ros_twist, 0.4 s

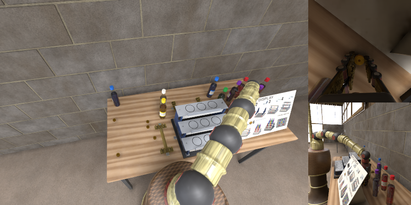R 314 -798 765, 0 0 -100, -40 92 0, 22. Base. Camera 41 142 1721, 55 -31 -77, -50 -87 0

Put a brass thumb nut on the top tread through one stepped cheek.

twist: {linear: {x: 0.010, y: -0.003, z: 0.059}, angular: {x: -0.01, y: 0.01, z: 0.12}}
gripper: {position: 0.012}
cmd_vel: {linear: {x: 0.000, y: 0.000}, angular: {z: 0.000}}
